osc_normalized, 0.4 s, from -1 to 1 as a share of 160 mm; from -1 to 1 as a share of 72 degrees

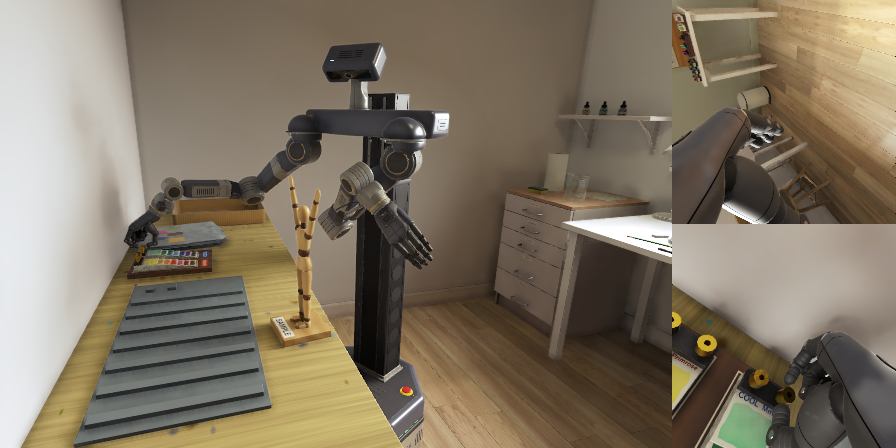R 547 -544 51, -1 0 -100, 86 -51 -1, 12, tips 16 28 106, 17 66 108, 6 44 67, -10 41 60, -21 41 55. L 199 341 186, -70 29 -65, -58 -76 29, 96, tips 15 12 123, 21 -106 124, 4 -106 125, -13 -107 122, -28 -104 102. Base. Camera 1057 882 533, -70 -66 -27, -69 72 1

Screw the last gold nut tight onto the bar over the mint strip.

[-0.080, 0.024, 0.327, 0.000, 0.000, 0.000, 0.48, -0.003, -0.022, 0.002, -0.002, 0.021, 0.000, 0.000, -0.007, 0.029, 0.000, -0.001, 0.009, 0.000, -0.013, 0.021, 0.000, 0.000, 0.000, 0.000, 0.000, 0.000, -1.00, 0.000, 0.000, 0.000, 0.000, 0.000, 0.000, 0.000, 0.000, 0.000, 0.000, 0.000, 0.000, 0.000, 0.000, 0.000, 0.000, 0.000, 0.000]
